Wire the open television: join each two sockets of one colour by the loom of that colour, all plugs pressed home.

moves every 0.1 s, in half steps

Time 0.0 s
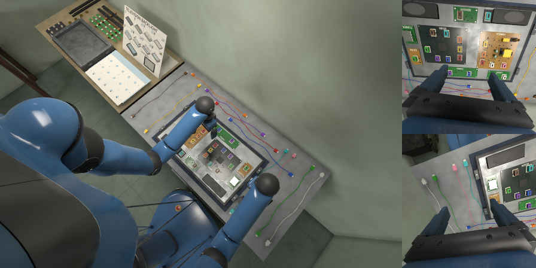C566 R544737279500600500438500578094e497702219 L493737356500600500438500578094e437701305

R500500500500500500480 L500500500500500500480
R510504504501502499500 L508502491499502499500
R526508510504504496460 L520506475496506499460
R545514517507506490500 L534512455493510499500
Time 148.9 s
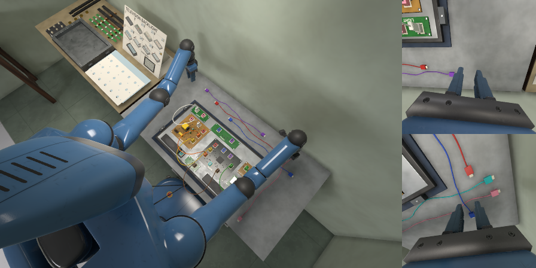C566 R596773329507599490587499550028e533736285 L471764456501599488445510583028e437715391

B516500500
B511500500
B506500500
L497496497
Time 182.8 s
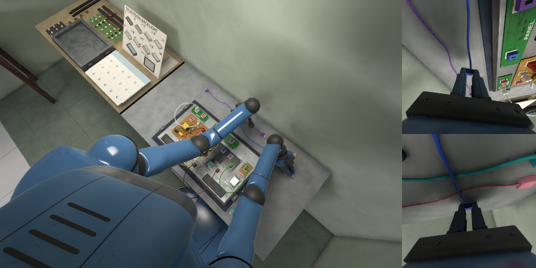C566 R604785311547571448574500567017e539725274 L532773395473593525407482467017e484725331

R479450514514500505500 L485494519482500487500
R464452516525500512500 L478492521480500484500
R451462517536500517500 L474488519479498481500
R444472516546498521500 L474486517479498478500
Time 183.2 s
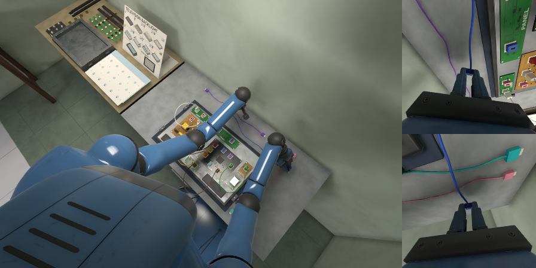C566 R596776315540585466574492566017e535732266 L527771399486598510406490468017e479724337

R440478515549496524500 L472486512481498477500
R434480512548494525500 L471484508483496474500
R430482508546492524500 L469482504482496472500
R427482503546488524500 L467482500482494470500
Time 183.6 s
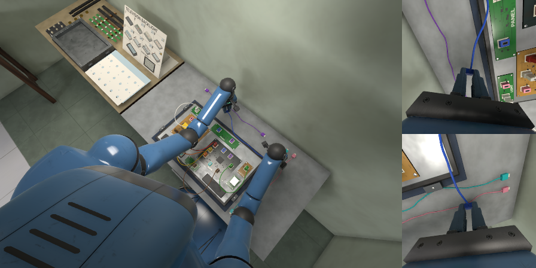C566 R583772317527596497573481566017e529742254 L521769401503600498406502467017e471727341

R432484500542488522500 L470478497485494472500
R439486498535490518500 L473480494488496475500
R453490498526492513500 L480484495491496481500
R467492497517494511500 L487490496492496488500
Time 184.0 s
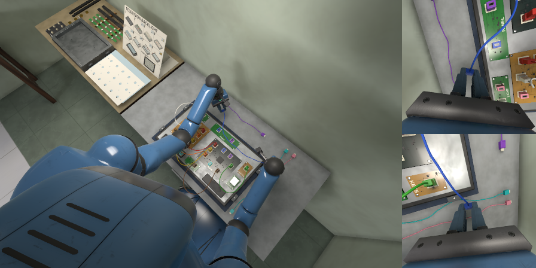C566 R569768317512596527571473565017e524748242 L515764400524597489409518462017e462732341

R484496499510496507500 L494494497495498493500
hold
hold
R500500500
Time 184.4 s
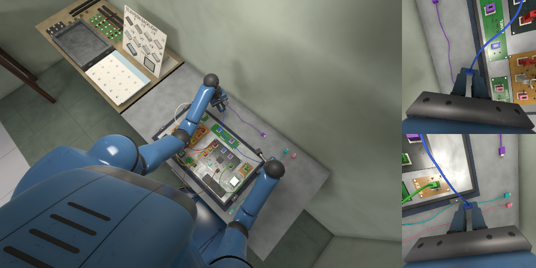C566 R568768317510595530570472565017e523749240 L515764399526596487410519461017e461732342

hold
R499498499 L499498499
R500488500e500488500 L500488500e500488500
R500474500e500474500 L500474500e500472500
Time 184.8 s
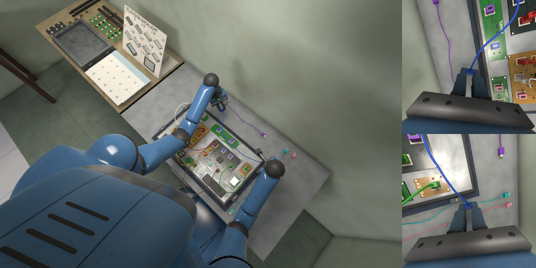C566 R568766317510595529570472565017e523748240 L515762400526596487410519461017e461731342

R500460500e501462501 L500460500e500460500
R499450499e502458504 L499450499e500458503
R499450499e502458504 L499450499e500458503
R500454500e501458501 L500454500e501458501
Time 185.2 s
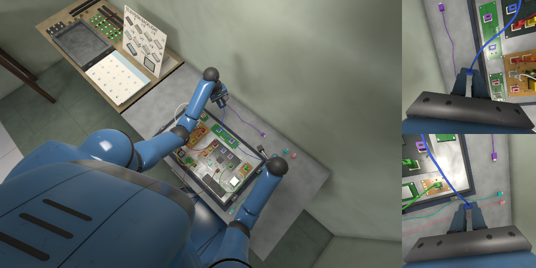C566 R567756317510595529570472565017e523739240 L515751399525596487410519461017e461722342

R500456500e501458501 L500458500e500458500
R500458500e500458500 L500458500e500458500
R500460500e500458500 L500460500e500458500
R500460500e500458500 L500460500e500458500
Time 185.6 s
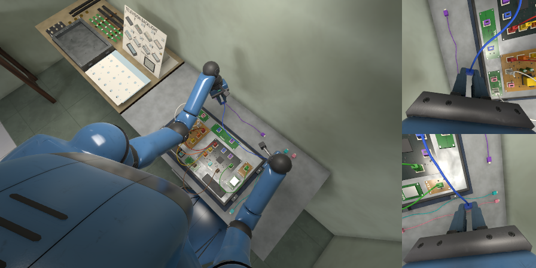C566 R568746317510595529570472566017e524730241 L515742400525596487410519461017e461713342

R499466499e497460497 L499466499e499460499
R499480499e497470494 L499478499e497470497
hold
L500500500
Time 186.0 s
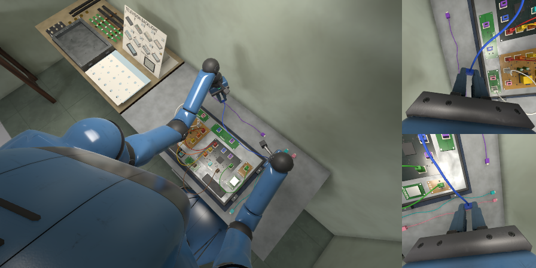C566 R567743317510595529570472565017e523723240 L515739399526596487410519461017e461707341

hold
hold
hold
hold
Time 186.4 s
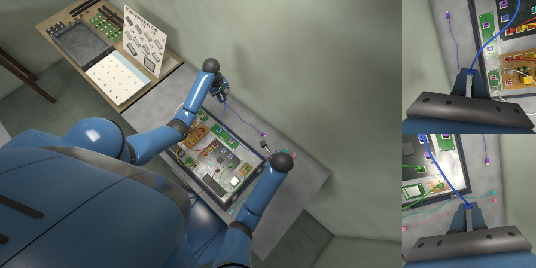C566 R567743317510595529570472566017e523723240 L515739400525596487410519461017e461707342

hold
R481498509504498504500 L493502493497498494500
R458498519512494508500 L485504486492496488500
R435496527519488512500 L475504480488492481500
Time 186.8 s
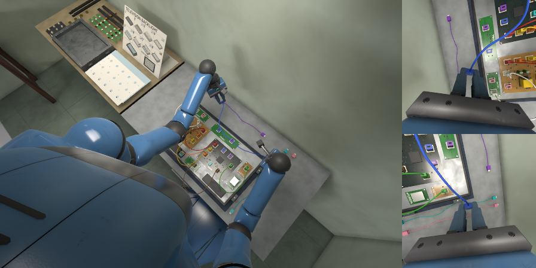C566 R562743320505594535569471566017e522724239 L513739398532594485412523459017e458709340

R416494532525486517500 L469504474485490478500
R401494536528484520500 L465506467482490475500
R395496537528484523500 L463508463481490474500
R395506537528484526500 L464516459481490474500
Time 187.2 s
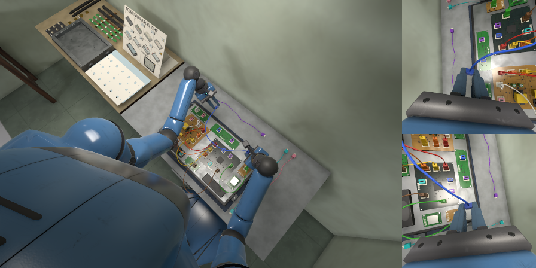C566 R540742328487584553566468568017e516726233 L505741390550583476421533448017e449715335

R400518538528486526500 L470526459478490477500
R409538536524488525500 L484544458475488480500
R424558536517492526500 L498558460473488485500
R446572537505496530500 L517572464469490498500
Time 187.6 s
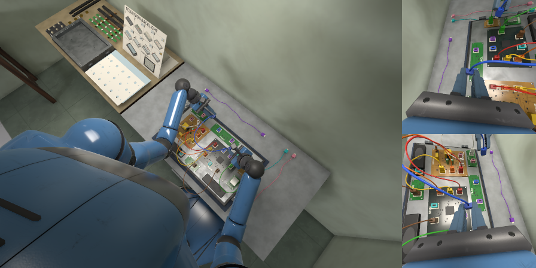C566 R521752336467571562567471568017e512727227 L502752381563570466430530435017e442720326

R466576540493500531500 L533576473468492511500
R483564536483502528500 L536564484471496520500
R494548527477500522500 L528544493477500522500
R496530519479500516500 L518528495484500520500
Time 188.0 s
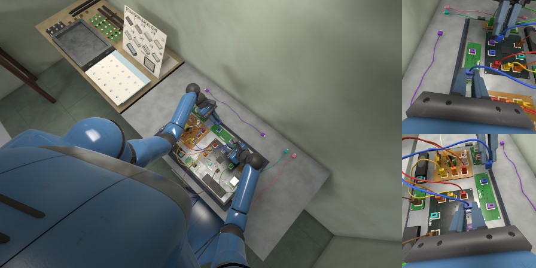C566 R518765343453570553571494570017e515725236 L509764378554570452429506430017e447717331

R498516511486500512500 L511516494489500515500
R497506503493500507500 L504506496495500509500
hold
hold
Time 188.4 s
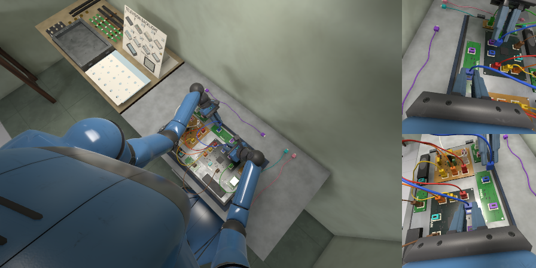C566 R517766344450571550571500570017e517724240 L510766378550571450429500429017e449715334

hold
hold
hold
hold
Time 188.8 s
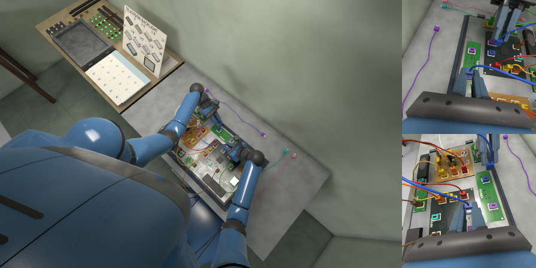C566 R517766344450571550571500570017e517724240 L510766378550571450429500429017e449715334

R496514496499500499500 L496514496
R493530493 L493530493499500499500
R494534495 L496534496
R498530496 L500530500
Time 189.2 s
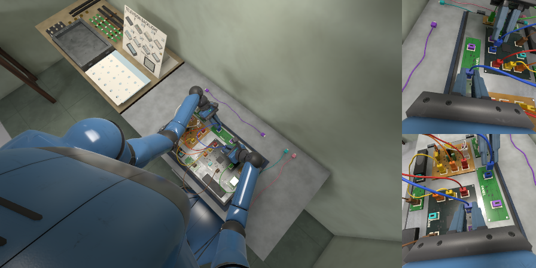C566 R516772343450571550571500570017e517724240 L509772377550570449429500429017e449715334

R501522499 L500522500
R500514500 L499514499
R500508500 L500508500
R499506499 L500506500
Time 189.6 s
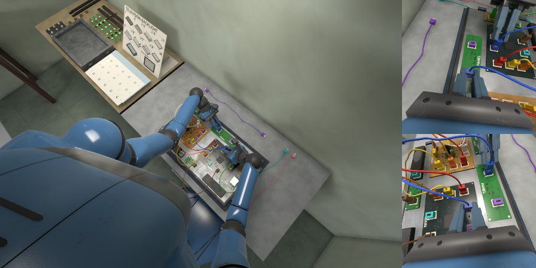C566 R517775343450571550571500570017e517724240 L509775377550570449429500429017e449715335

L500506500
R500506500
hold
hold
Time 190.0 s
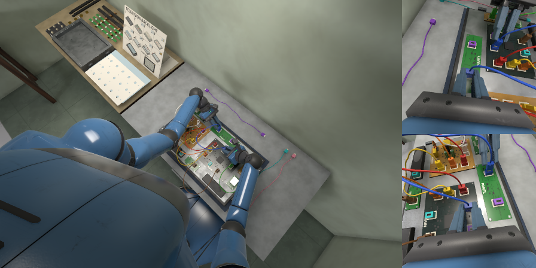C566 R516775343450571550571500570017e517724240 L509775377551570449429500429017e449715335

hold
hold
R500510500 L500510500
R499516501 L500516500
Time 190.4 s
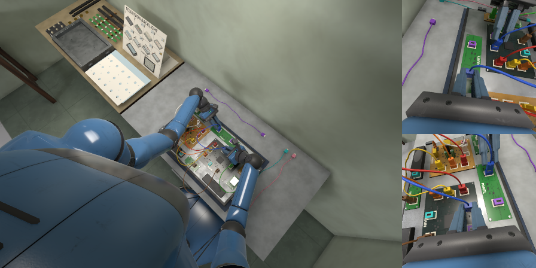C566 R516775343450570551571500570017e517724240 L509775377551569449429500429017e449715335

R499520501 L501520499501500501500
R499524501 L501524499
R499524501 L501524499
R499524501 L501526499
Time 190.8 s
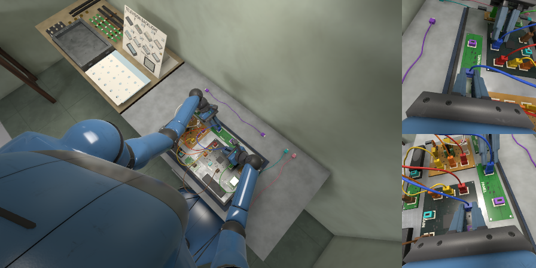C566 R516776343450570551571500570017e517724240 L509776377551569449429501429017e450714336

R499526501
hold
R499522501 L501522499
R499518501 L501518499
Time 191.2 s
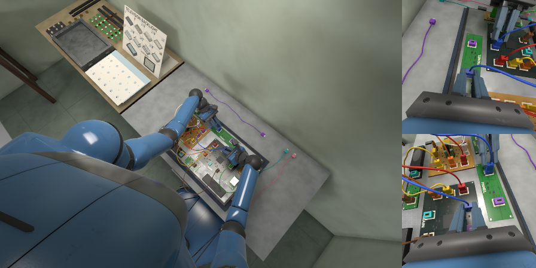C566 R516776343450569552571499570017e517724240 L509776377552569449429501429017e450714336

R499514501 L501514499
R500510500 L500512500
L500510500
hold
hold
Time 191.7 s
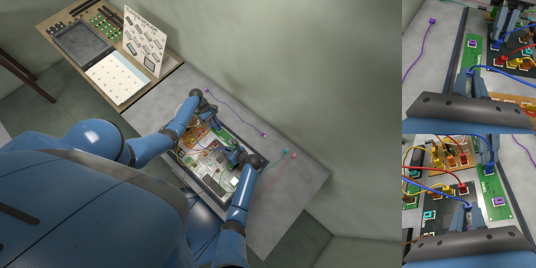C566 R516776343450570551571500570017e517724240 L509776377551569450429501429017e449715336

R500504500 L500506500
R500502500497498497510 L500500500500500503510
R500500500499498499508 L500500500500500503508
hold
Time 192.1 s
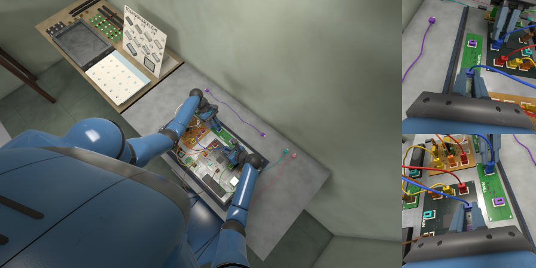C566 R516776343450571550571500571017e517724240 L509776377551570449429500429017e449715335

hold
hold
hold
hold
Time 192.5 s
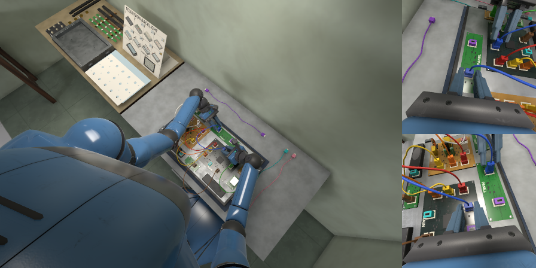C566 R516776343450571550571500571025e517724240 L509776377550570450429500429025e449715335

hold
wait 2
R511484488 L488484510
R523468478501500499500 L477468522
R536450467505500491500 L465450535499494499500
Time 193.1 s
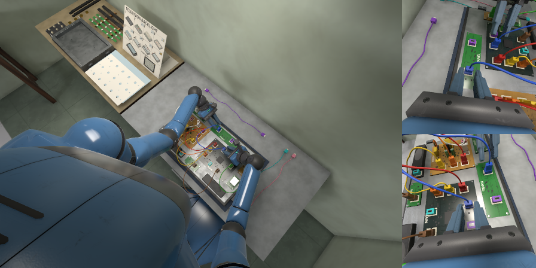C566 R519773341451571550571499571025e517725238 L507773379550570450429500429025e449715336

R544436459511498483500 L456436544496488496500
R549428453516496474500 L454426547494486495500
R557426450519496468503 L459422547494484495500
R573442448514498467500 L476430541493486496500
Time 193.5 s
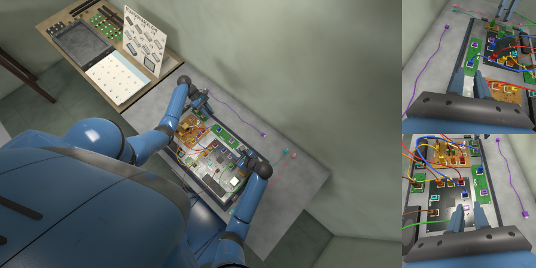C566 R530757331463573557567479571025e514727228 L497757389558567453437500422025e443713340

R587466444510500468500 L494442533493490499500
R597488442506502470500 L512454528493494499500
R601502441503504470500 L523464522494494500500
R604510444503504467500 L529466519493496502500
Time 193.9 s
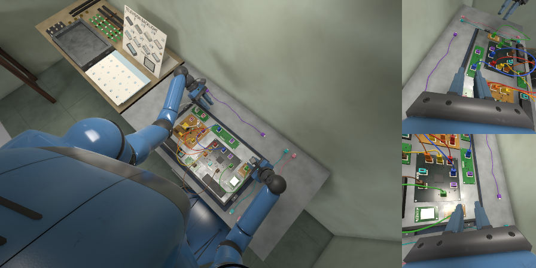C566 R550753318481577561561460569028e512728222 L499746396561564453442496418025e444709345

R606516451503504465500 L533468514490496502500
R608526463503502459500 L541472508487496505500
R605536480504498452500 L551478504486498509500
R596542502504494449500 L558486496483502512500
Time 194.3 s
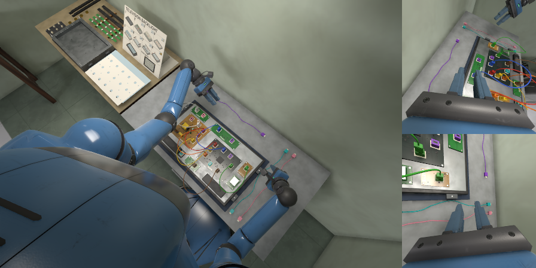C566 R573758310505577564546442567028e512728220 L508740398560562449444486418025e449703351

R584546518502490448500 L559494486483502512500
R572546531502488448500 L559498478485502513500
R558542540499486448500 L557500471488504513500
R548538545495482449500 L557502465488506513500
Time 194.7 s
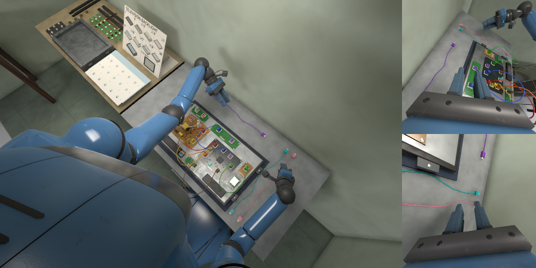C566 R588767314525571566519430569028e514728222 L520740394553561441445473421025e459696355

R540534548492480452500 L556504460489506512500
R536528550488480454500 L555504455490504510500
R530522550484478455500 L553504451493506510500
R526516546479476458500 L550504449495506509500
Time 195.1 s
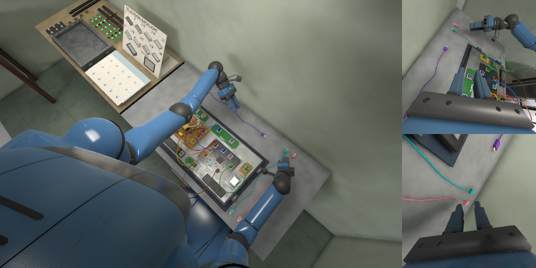C566 R597774326541564565480437575028e520726229 L533741383544561434444461427025e468692354

R520514543476474461500 L549504447495506506500
R516510542473474464500 L547504446496508504500
R514506538470474467500 L545502446497508503500
R511502535468476470500 L540502445499508501500
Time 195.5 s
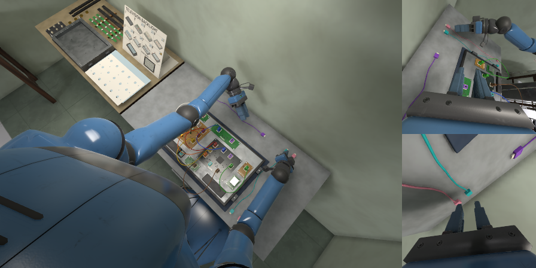C566 R601777335546565561450463578028e526723238 L544742372537560430442456431025e475691350

R510500531466478472500 L537502445499510501500
R508498527468480476500 L534502452500510500500
R508496521472482480500 L527502459500506500500
R505496515480486487500 L519500468500504500500
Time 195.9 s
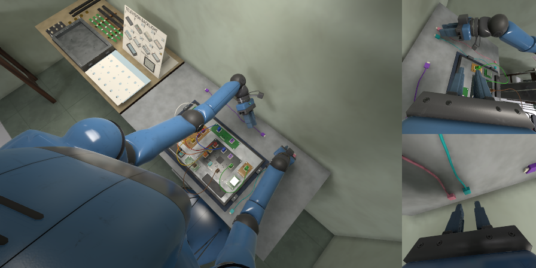C566 R603777341549569553435489575028e529720247 L551742362533560427438456435025e480692345

R503496511487490491500 L512500478500504500500
R500498506491496495500 L505500488
L503498497
R500500500500500500500
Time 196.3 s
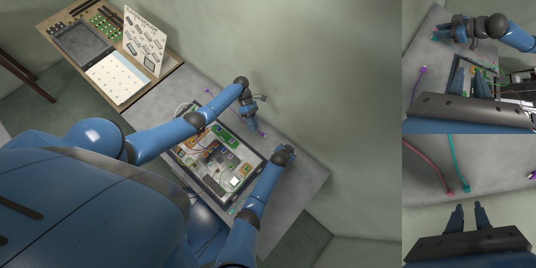C566 R604776343551571549430501571028e530718249 L553742358531560427437456437025e481692344

hold
hold
hold
R499518499501498501500
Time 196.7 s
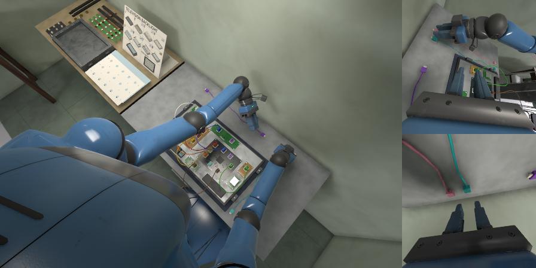C566 R604777343551571549430500571028e530718249 L553742358531560427437456437025e481692344

R499536499501496501500
R500540500
R499536501
R499528501
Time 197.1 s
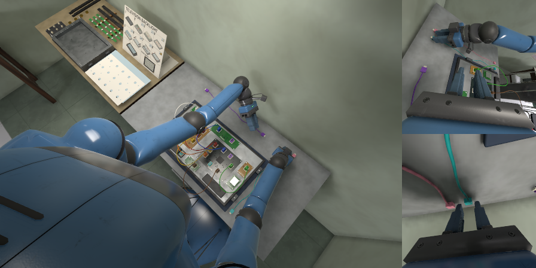C566 R604786343549571550429500570028e532717251 L553742358531560427437456437025e481692344

R500518500
R499510499
R499506499
hold
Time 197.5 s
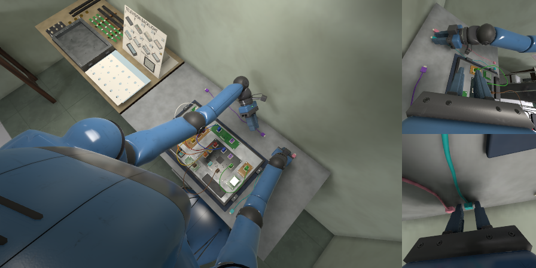C566 R604788343549571551429500570028e533716252 L553742358531560427437456437025e481692344

hold
hold
R500502500500498500472
hold
R501502499500500500500
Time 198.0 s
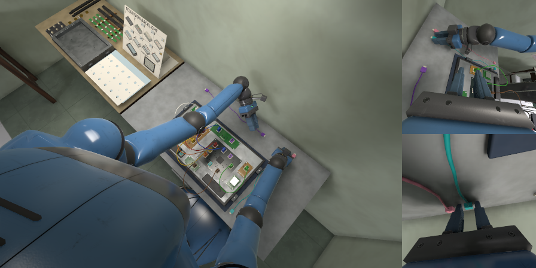C566 R604788343549571551428500570028e533716252 L553742358531560427437456437025e481692344

hold
hold
L500500500
hold
R499502501
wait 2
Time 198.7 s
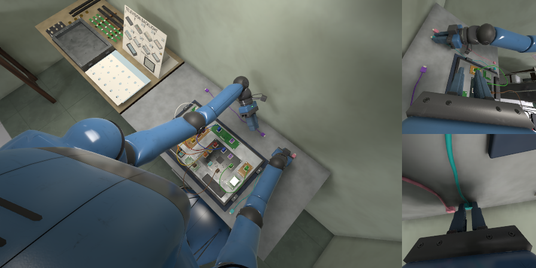C566 R604788343550571551428500570017e533716252 L553742358531560427437456437025e481692344

R497482500 L508500480500510497500
R496464496 L517500455503520494500
R502452486 L524498430504530490500
R509452476503502500500 L528496411504538487500
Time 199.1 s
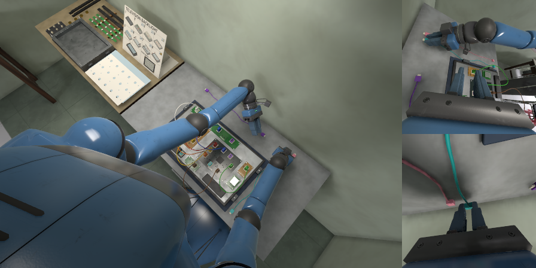C566 R604781342549571551428500570017e530719248 L556742349523560424427459445025e485692340

R519462468506502503500 L527496400504546484500
R527474465507502504500 L524496397504548481500
R531482463509500505500 L516500397502550480500
R528488464509498505500 L506506399499550480500
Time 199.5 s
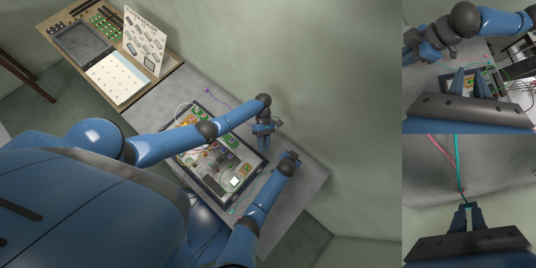C566 R609775334548570554429494570017e530721242 L561742327503560420407472475025e493690331

R526486466509496505500 L496516401499550480500
R523486467509494508500 L488526401501548479500
R517486470510492507500 L481538400502548480500
R507486474510490507500 L472546401504546481500
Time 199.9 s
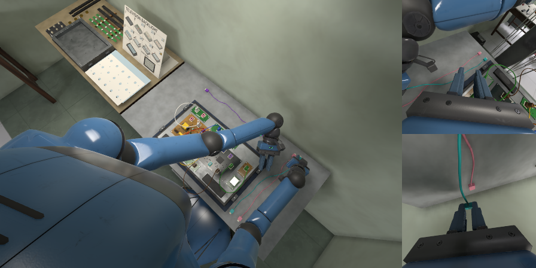C566 R614772327542568561427486566017e531722237 L559748305483562423402487512025e498692319

R501484479509490505500 L462554405502544486500
R495484482509492502500 L454558411501540487500
R494484486509494502500 L446562420500538492500
R491484489509494502500 L436566427500536494500
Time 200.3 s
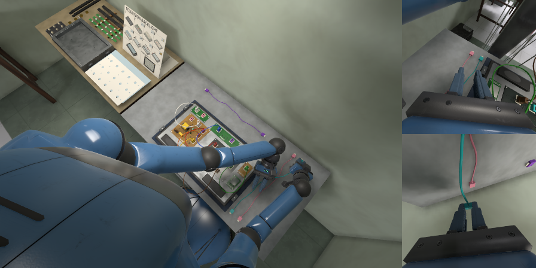C566 R613769323536565567423480561017e530723233 L551759287468565431408495539025e494701306

R492484488507496501500 L431564433500534494500
R495484485507496501500 L427562438500532494500
R498486487 L430554449500528497500
R500488489504498501500 L439546460500524497500
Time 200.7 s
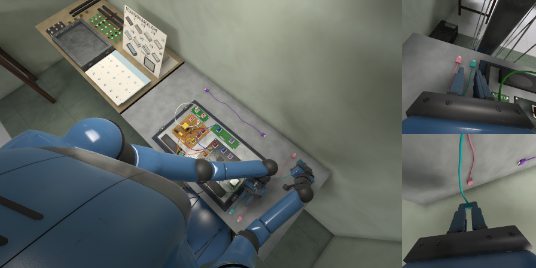C566 R612765320533561572422476557017e528724231 L533774271452567443422499563025e486709297

R500492492504498501500 L454534471500520497500
R500494494 L465522482499514499500
R500496497 L481510491
L494504497
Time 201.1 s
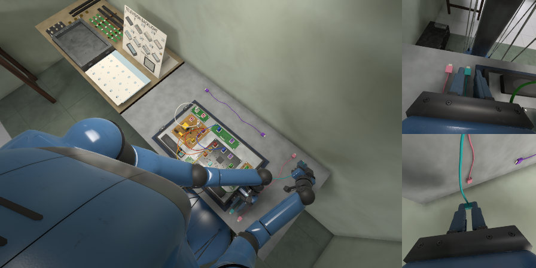C566 R612764318532560573421474556017e528725230 L525780267447567448430500571025e481713294

hold
hold
hold
L494504489501498501500
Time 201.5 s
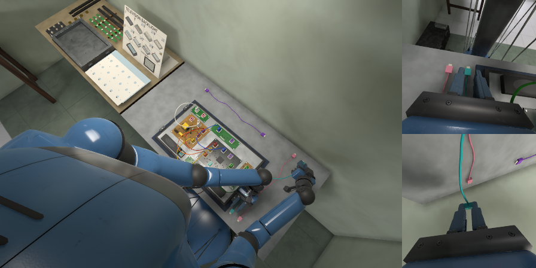C566 R612764318532560573421474556017e528725230 L526780267447567447429500571025e482713294

L488510481501496501500
L486520479
L487526485
L493520493
